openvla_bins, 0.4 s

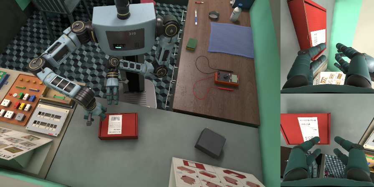R -225 119 922, 4 48 88, -100 3 2, 35, tips 19 -26 131, 19 25 131, -19 25 131, -19 -26 131. L -151 49 981, 3 100 -8, -2 -8 -100, 24, tips 18 29 131, 19 -11 131, -19 -11 131, -19 30 132. Base. Camera 1834, -3 -47 -88

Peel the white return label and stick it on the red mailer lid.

124 127 126 128 128 128 79 128 128 128 128 128 128 128 128 128 128 128 128 128 128 128 128 128 128 55 128 128 128 128 128 128 128 128 128 128 128 128 128 128 128
